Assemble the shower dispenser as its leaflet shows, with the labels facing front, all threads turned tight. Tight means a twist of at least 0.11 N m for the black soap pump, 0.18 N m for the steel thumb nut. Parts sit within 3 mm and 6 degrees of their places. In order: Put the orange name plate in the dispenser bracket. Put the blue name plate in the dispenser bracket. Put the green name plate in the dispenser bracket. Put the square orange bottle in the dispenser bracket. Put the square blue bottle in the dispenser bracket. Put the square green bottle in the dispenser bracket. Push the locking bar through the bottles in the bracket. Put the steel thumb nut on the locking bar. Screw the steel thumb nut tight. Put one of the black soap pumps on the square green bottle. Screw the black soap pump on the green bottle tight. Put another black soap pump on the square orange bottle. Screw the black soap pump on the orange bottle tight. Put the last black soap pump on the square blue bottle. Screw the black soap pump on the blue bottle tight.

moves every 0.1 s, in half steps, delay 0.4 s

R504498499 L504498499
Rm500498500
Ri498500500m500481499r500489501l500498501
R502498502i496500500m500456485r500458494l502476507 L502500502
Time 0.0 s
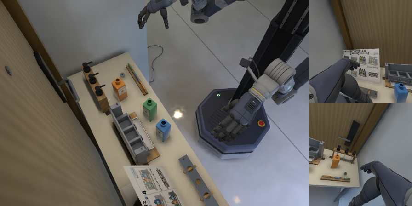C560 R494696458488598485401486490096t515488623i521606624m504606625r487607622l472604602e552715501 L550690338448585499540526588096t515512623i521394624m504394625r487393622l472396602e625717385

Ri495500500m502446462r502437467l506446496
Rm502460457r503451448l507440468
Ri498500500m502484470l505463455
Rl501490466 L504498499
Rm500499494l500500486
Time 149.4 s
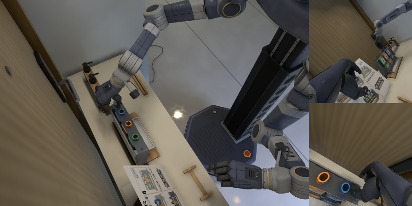C560 R449720368500600500409500459024t520519625i515572625m507543574r490540566l479539560e497682454 L546704299443582510580558485026t515482625i515424625m506457574r490460566l479461560e604727342

R518500527t492491501
R524502516t495489502
R527502505t499488502
R526500495t502492501
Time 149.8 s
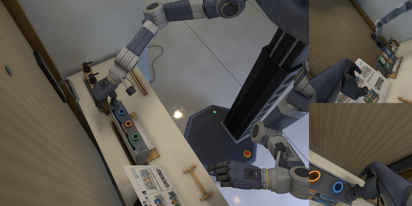C560 R446720373499600500409500459010t516533622i515572625m507543574r490540566l479539560e497681457 L545704299443582510580558485026t515482625i515424625m506457574r490460566l479461560e604727342

R522498486t503494501
R512498479t504497500
R504498477
R496498478t504502500
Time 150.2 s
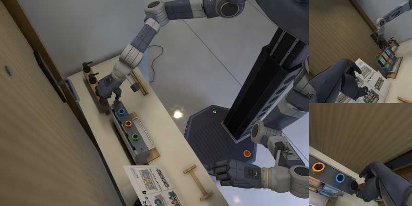C560 R451720376499600500409500459021t509522624i515572625m507543574r490540566l479539560e498683461 L546704299443582510580558485026t515482625i515424625m506457574r490460566l479461560e604727342

R487498484t503504500
R480498490t504507500
R475498499t502510499
R475498509t500512499
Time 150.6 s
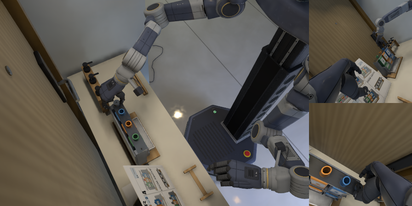C560 R453720371500600501409500459028t512514624i515572625m507543574r490540566l479539560e498683458 L546704299443582510580558485026t515482625i515424625m506457574r490460566l479461560e604727342

R477498519t496513499
R483498528t493510499e502496518
R491500535t491508499e503496524
R501500536t489502500
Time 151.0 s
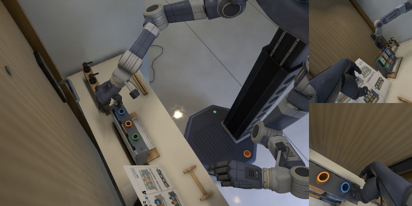C560 R449720369500600500409500459027t520515625i515572625m507543574r490540566l479539560e497682454 L546704299443582510580558485026t515482625i515424625m506457574r490460566l479461560e604727342

R512502532t487495501
R523502522t489489502
R530502508t493486502
R538502498t498486501
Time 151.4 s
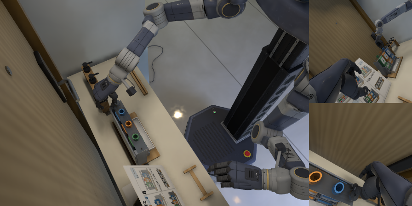C560 R447720371499600500409499459011t523531623i515572625m507543574r490540566l479539560e497681457 L546704298443582510580558485026t515482625i515424625m506457574r490460566l479461560e604727342

R538500495t501491501
R524498497t504497501
Rt506501501
Rt505503500
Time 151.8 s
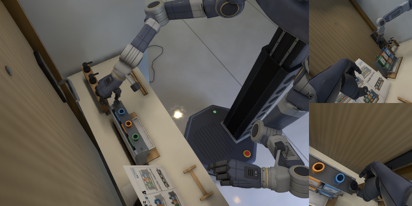C560 R451720376499600500409500459019t508524624i515572625m507543574r490540566l479539560e498683461 L545704299443582510580558485026t515482625i515424625m506457574r490460566l479461560e604727342

hold
R502498500
R501498496
R498498492
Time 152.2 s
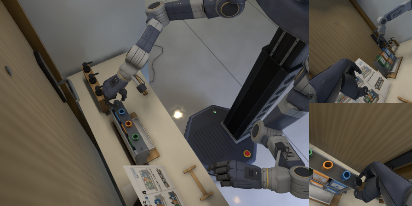C560 R455720375499600500409500459023t513519625i515572625m507543574r490540566l479539560e499684461 L546704299443582510580558485026t515482625i515424625m506457574r490460566l479461560e604727342

R496498491
R494498491
R496498493
R496498493
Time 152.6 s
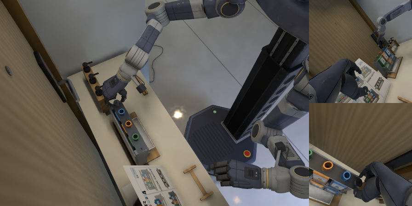C560 R455720374500600500409500459022t515521624i515572625m507543574r490540566l479539560e499684461 L546704299443582510580558485026t515482625i515424625m506457574r490460566l479461560e604727342

R496498491
R494500491t501503500
R494500491
R492498491t501506499
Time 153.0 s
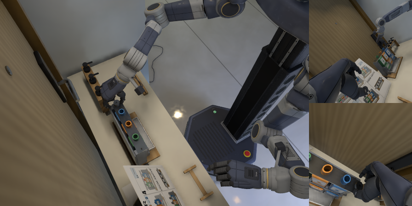C560 R454720372500600501409500459023t515520625i515572625m507543574r490540566l479539560e498683459 L546704299443582510580558485026t515482625i515424625m506457574r490460566l479461560e604727342

R490500492t501508499
R491500494
R489498498t499510499e495490495
R486498501
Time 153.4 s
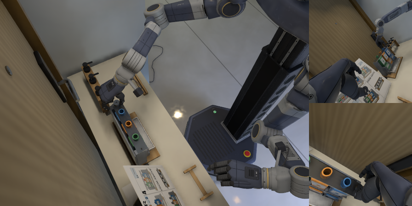C560 R453720370500600501409500459026t515516625i515572625m507543574r490540566l479539560e498683457 L546704299443582510580558485026t515482625i515424625m506457574r490460566l479461560e604727342

R487498505t497508499
R487498507t496507499
R487498509t495504499
R488500513t494502499
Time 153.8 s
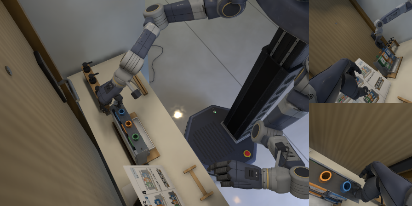C560 R451720368500600500409500459023t518520625i515572625m507543574r490540566l479539560e497682455 L546704299443582510580558485026t515482625i515424625m506457574r490460566l479461560e604727342

R489500514t493499500
R491500516t493497500
R495500515t493495500
R497500517t494493501
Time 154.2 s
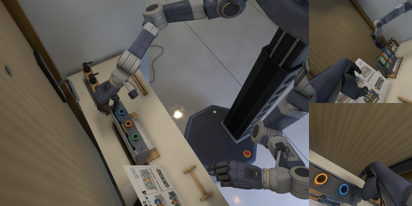C560 R449720368500600500409500459016t519527624i515572625m507543574r490540566l479539560e496681454 L546704299443582510580558485026t515482625i515424625m506457574r490460566l479461560e604727342

R502500518t495491501
R504502518t496490501
R505502515t497488501
R509500513t499488502
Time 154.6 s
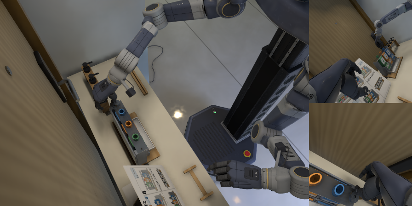C560 R446720370499600500409500459014t514529623i515572625m507543574r490540566l479539560e497681455 L545704299443582510580558485026t515482625i515424625m506457574r490460566l479461560e604727342

R513500512t501489502
R514500511t503490501
R514500509t505493501
R513500506t505497500
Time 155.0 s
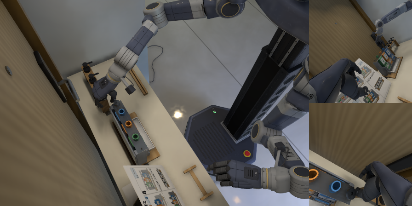C560 R446720373499600500409499459018t510525623i515572625m507543574r490540566l479539560e497682458 L545704299443582510580558485026t515482625i515424625m506457574r490460566l479461560e604727342

R513500502t504500500
R513500502t504502500
R513500502t504504500
R514498499t503505500
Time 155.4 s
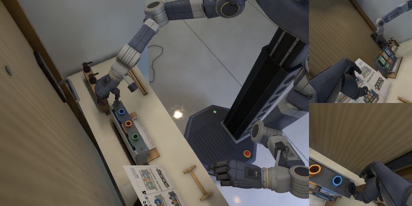C560 R448720376499600500409500459028t512515625i515572625m507543574r490540566l479539560e498683460 L546704299443582510580558485026t515482625i515424625m506457574r490460566l479461560e604727342

R513498495t502506500
R511498494
R511498492t501505500
R511498492t502505499e497494495
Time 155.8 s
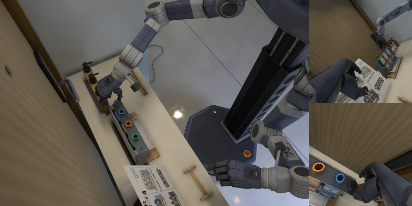C560 R451720376500600500409500459027t515516625i515572625m507543574r490540566l479539560e499683461 L545704299443582510580558485026t515482625i515424625m506457574r490460566l479461560e604727342

R506500489
R504498487t503505499
R503498485
R501498485t503506499
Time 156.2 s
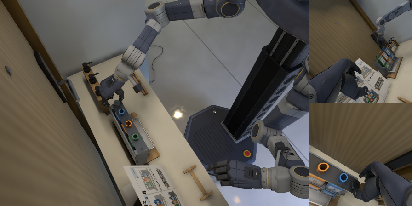C560 R453720375500600500409500459024t514519625i515572625m507543574r490540566l479539560e499684460 L546704299443582510580558485026t515482625i515424625m506457574r490460566l479461560e604727342

R498498488t503507499
R492498491
R492498491t500506500
R491498494
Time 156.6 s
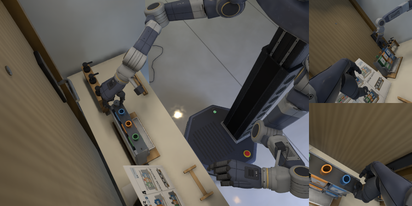C560 R454720373500600501409500459024t514519624i515572625m507543574r490540566l479539560e498683459 L546704299443582510580558485026t515482625i515424625m506457574r490460566l479461560e604727342

R489498496t498507499
R489498498
R490498500t496501500
R488498502
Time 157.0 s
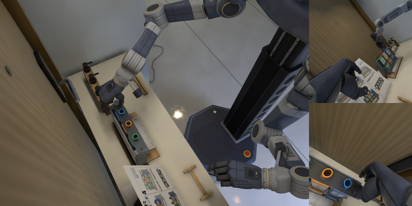C560 R453720369500600500409500459022t518521625i515572625m507543574r490540566l479539560e497682456 L546704299443582510580558485026t515482625i515424625m506457574r490460566l479461560e604727342

R487498505t495500500
R487498509t494501499
R486498513
R487498515t492502499
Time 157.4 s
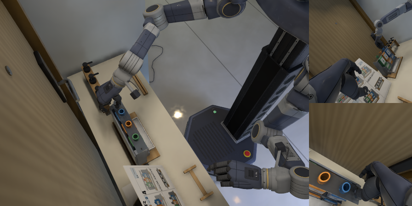C560 R450720368500600500409500459019t518524624i515572625m507543574r490540566l479539560e497682454 L546704299443582510580558485026t515482625i515424625m506457574r490460566l479461560e604727342

R485498519t490503499
R486498521t488504499
R501500504500500500500t486504499
Rt484504499
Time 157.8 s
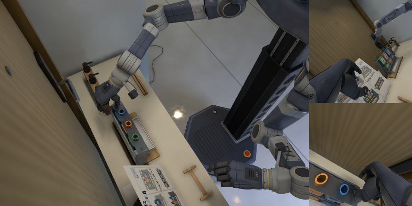C560 R449720368500600500409500459022t521521624i515572625m507543574r490540566l479539560e497682454 L546704298443582510580558485026t515482625i515424625m506457574r490460566l479461560e604727342

Rt485504498
Rt487503498
Rt486502498
Rt486502498
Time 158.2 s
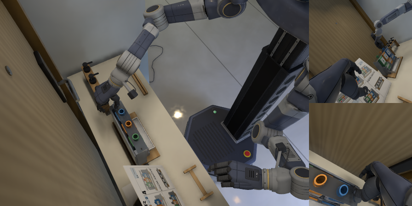C560 R449720368500600500409500459021t518522624i515572625m507543574r490540566l479539560e497682454 L546704298443582510580558485026t515482625i515424625m506457574r490460566l479461560e604727342

hold
R494498509t486502498
R495498503
R495490503
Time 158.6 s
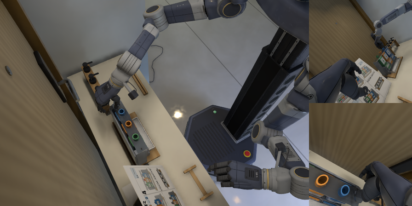C560 R449720367500600499409500459021t516522624i515572625m507543574r490540566l479539560e497682454 L546704298443582510580558485026t515482625i515424625m506457574r490460566l479461560e604727342

R495476507
R510474531t490501499
R539486562500498502500t500498501e512508559
R540496559t509497502e513510557
R522498530t510498501
